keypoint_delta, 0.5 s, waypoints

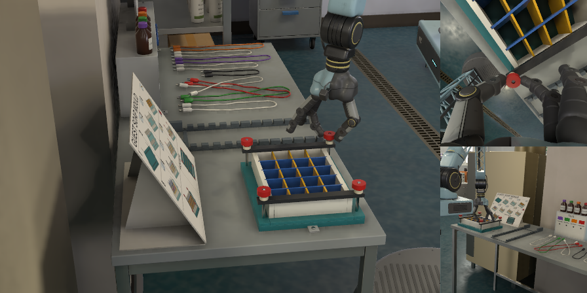R 276 747 1590, -5 100 2, -87 -5 50, 26, tips 0 -26 175, 30 98 175, 0 22 178, -30 95 176. Base. Camera 1736, -1 44 90, 100 2 0

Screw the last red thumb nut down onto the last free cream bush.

R495500500471499499555501514t500513496i500500500m500479492r500500500 B500500500
